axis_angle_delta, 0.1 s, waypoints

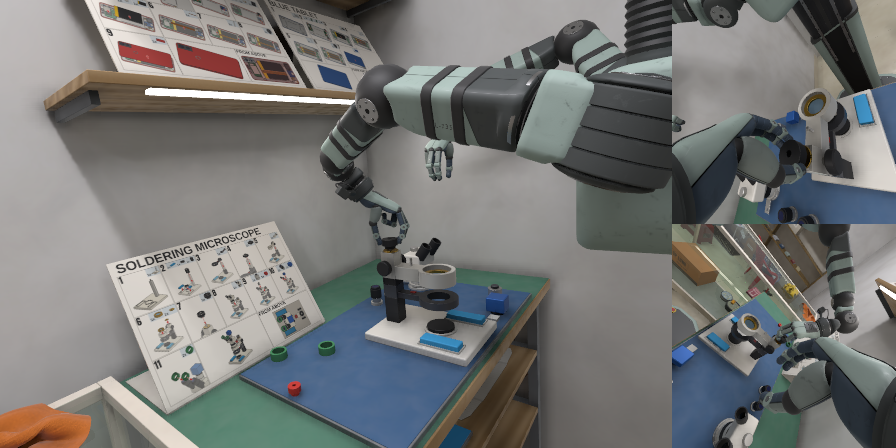R 472 -238 344, -1 0 -100, 9 100 0, 42, tips 13 12 104, 20 67 105, 6 67 105, -8 34 55. L 506 -20 224, 0 0 -100, 76 65 0, 29, tips 13 -18 104, 20 -60 105, 5 -60 105, -8 -36 47. Base. Camera 41 677 420, 65 -74 -18, -76 -65 -11

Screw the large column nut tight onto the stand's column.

right position: 0.0 0.0 0.0; gripper: 4.3; thumb: 0.0 0.0 0.0; index: 0.0 0.0 0.0; middle: -0.1 0.1 0.0; ring: 0.0 0.0 0.0
left position: -0.1 0.0 0.0; rotation: 0.13 0.31 0.94 0.4; gripper: 1.5; thumb: 0.0 -0.4 -0.1; index: 0.0 0.2 -0.1; middle: 0.0 0.2 -0.1; ring: 0.0 0.1 0.1
base: 0.0 0.0 0.0
